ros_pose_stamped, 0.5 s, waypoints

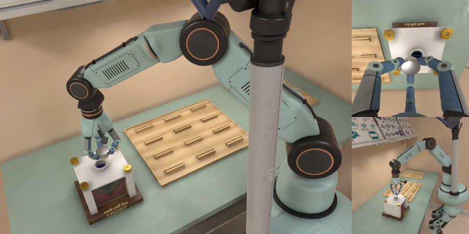R 378 428 202, 0 -1 -100, 53 85 -1, 37, tips 0 -25 146, 23 13 146, -24 14 146. Base. Camera -342 540 876, 69 -36 -62, -49 -87 -4
pose: {position: {x: 0.3777, y: 0.4278, z: 0.2024}, orientation: {x: -0.275, y: -0.962, z: 0.003, w: 0.002}}
gripper: {position: 0.0368}
thumb: {thumb_x: 0.0000, thumb_y: -0.0249, thumb_z: 0.1462}
index: {index_x: 0.0227, index_y: 0.0129, index_z: 0.1458}
middle: {middle_x: -0.0242, middle_y: 0.0143, middle_z: 0.1462}
base: {forward: 0.0000, left: 0.0000, turn_left: 0.000}

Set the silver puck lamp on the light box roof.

pose: {position: {x: 0.3771, y: 0.4457, z: 0.2044}, orientation: {x: -0.267, y: -0.964, z: -0.003, w: 0.000}}
gripper: {position: 0.0219}
thumb: {thumb_x: 0.0000, thumb_y: -0.0179, thumb_z: 0.1442}
index: {index_x: 0.0147, index_y: 0.0089, index_z: 0.1428}
middle: {middle_x: -0.0153, middle_y: 0.0073, middle_z: 0.1422}
